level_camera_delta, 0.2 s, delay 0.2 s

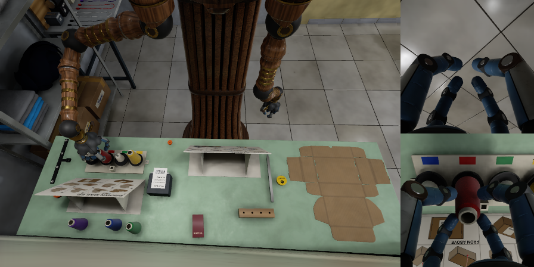R -623 1082 458, 0 100 0, 67 0 -74, 53, tips 0 -36 178, 36 0 178, 0 37 178, -36 0 178. L 501 1550 992, 0 100 0, -100 0 6, 30, tips 0 24 178, 25 0 179, 0 -25 179, -25 0 179. Base. Camera 1975, -4 89 46, 100 5 0

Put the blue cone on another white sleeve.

R500483500500500500505t500497500i503500500m500502501r497500501 L500500500500500500501t500501500i500500500r500500500 B500500500
